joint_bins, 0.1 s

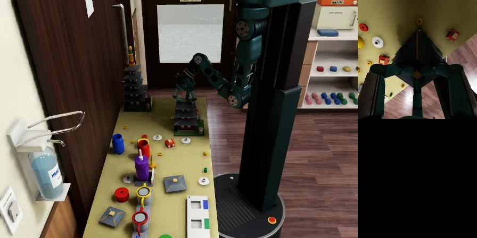R joints 72 -3 125 34 -97 134, 226 -262 888, 1 0 -100, -97 25 -1, 17, tips 0 -16 135, 14 8 136, -16 9 135. Torso joints 716. Base. Camera 951 1019 1808, -39 -72 -57, -88 48 -1

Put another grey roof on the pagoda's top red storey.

128 128 129 128 127 128 4 128 124 131 134 131 134 122 132 134 128 128 128 128
